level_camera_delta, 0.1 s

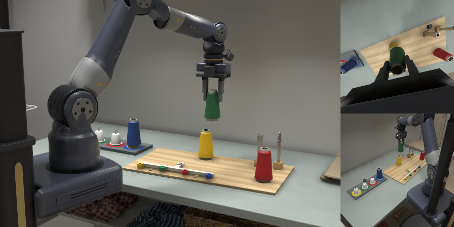R 149 312 1675, 0 100 0, 87 0 -49, 43. Camera 544, 0 21 98, 100 0 0

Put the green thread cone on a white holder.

R454491523500500500494
